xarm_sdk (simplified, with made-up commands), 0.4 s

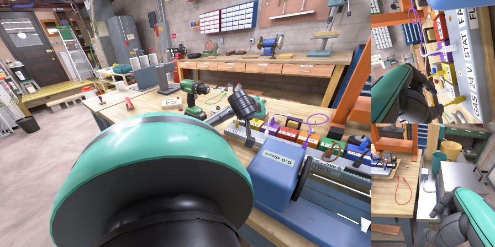R 428 -306 283, -13 46 -88, 96 29 1, 11, tips 15 28 124, 15 65 125, 7 43 74, -10 41 66, -22 39 59. L 360 559 120, -1 82 -58, -100 3 6, 10, tips 16 -29 124, 15 -64 126, 6 -44 66, -10 -42 60, -22 -41 54. Base. Head 80 30. Camera 70 89 424, 10 85 -51, 98 -18 -12
right.set_servo_cartesian([428.0, -306.0, 282.6, 179.5, -28.6, 107.0])
right.set_gripper_position(96)
right.move_thumb(14.9, 28.2, 124.2)
right.move_index(15.2, 65.0, 125.2)
right.move_middle(6.6, 43.2, 74.3)
right.move_ring(-9.7, 40.6, 66.3)
right.move_little(-21.6, 39.2, 59.2)
left.set_servo_cartesian([360.2, 559.4, 119.6, 173.9, 54.4, -96.5])
left.set_gripper_position(85)
left.move_thumb(16.4, -29.2, 124.1)
left.move_index(15.2, -63.9, 125.7)
left.move_middle(6.4, -43.5, 66.0)
left.move_ring(-10.5, -41.5, 59.6)
left.move_little(-22.1, -40.7, 54.4)
base.move(0.0, 0.0, 0.0)
head.move(79.5, 29.9)

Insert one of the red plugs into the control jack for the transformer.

right.set_servo_cartesian([428.2, -305.7, 282.5, 179.5, -28.6, 107.0])
right.set_gripper_position(95)
right.move_thumb(14.7, 27.6, 124.5)
right.move_index(15.1, 64.7, 125.2)
right.move_middle(6.5, 43.3, 74.5)
right.move_ring(-9.7, 40.8, 65.9)
right.move_little(-21.1, 39.5, 58.3)
left.set_servo_cartesian([372.8, 507.0, 160.4, 176.4, 37.3, -97.3])
left.set_gripper_position(93)
left.move_thumb(15.3, -28.7, 124.1)
left.move_index(15.0, -64.1, 125.8)
left.move_middle(6.4, -43.5, 71.6)
left.move_ring(-10.5, -40.6, 64.9)
left.move_little(-20.7, -38.9, 58.7)
base.move(-0.1, -0.1, 0.0)
